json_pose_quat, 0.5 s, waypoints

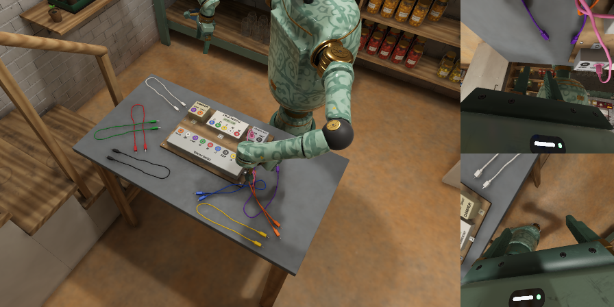R 386 -312 198, 21 -1 -98, -1 -100 1, 110. L 299 363 136, -66 -23 -71, 33 -94 0, 30. Base. Camera 706 1003 1195, -19 -55 -81, -94 33 0
{"right": {"position": [0.386, -0.312, 0.198], "rotation": [0.003, 0.994, -0.003, 0.107], "gripper": 0.110}, "left": {"position": [0.299, 0.363, 0.136], "rotation": [0.064, 0.912, 0.157, -0.372], "gripper": 0.030}, "base": [0.000, 0.000, 0.000]}

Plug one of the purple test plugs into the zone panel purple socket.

{"right": {"position": [0.387, -0.312, 0.198], "rotation": [0.004, 0.994, -0.004, 0.105]}, "left": {"position": [0.289, 0.371, 0.064], "rotation": [0.168, 0.832, 0.381, -0.365]}}
